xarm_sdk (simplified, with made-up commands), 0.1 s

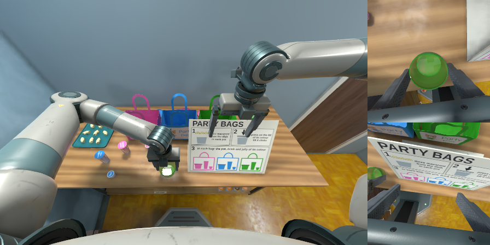R 408 -171 286, 0 0 -100, 0 -100 0, 128. L 366 81 53, 0 1 -100, 0 -100 -1, 83. Base. Head 0 49. Camera 134 -1 662, 66 0 -75, 0 -100 0
right.set_servo_cartesian([408.1, -171.5, 286.4, 180.0, 0.1, -0.1])
right.set_gripper_position(850)
left.set_servo_cartesian([366.1, 81.0, 53.3, -179.6, 0.2, 0.2])
left.set_gripper_position(553)
base.move(0.0, 0.0, 0.0)
head.move(0.1, 48.6)

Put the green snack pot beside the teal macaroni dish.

right.set_servo_cartesian([408.2, -171.3, 286.4, 180.0, 0.1, -0.1])
left.set_servo_cartesian([366.1, 81.6, 65.6, -179.6, 0.2, 0.1])
left.set_gripper_position(513)
base.move(0.0, -0.1, 0.0)
